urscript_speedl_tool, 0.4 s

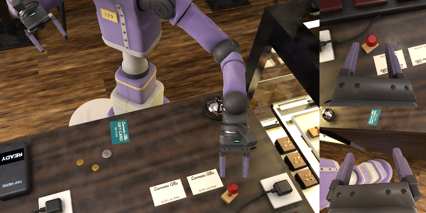R -313 583 681, 58 59 -56, -79 25 -55, 68. L 191 715 328, -2 61 -79, -100 0 3, 46. Camera 1725, 0 80 60, 100 0 0

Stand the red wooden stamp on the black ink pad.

speedl(in_tool([0.000, 0.000, 0.000, 0.00, 0.00, 0.00]), a=5) # right
rq_move(0) # right
speedl(in_tool([-0.010, -0.002, 0.021, 0.00, 0.00, 0.00]), a=5) # left
rq_move(82) # left
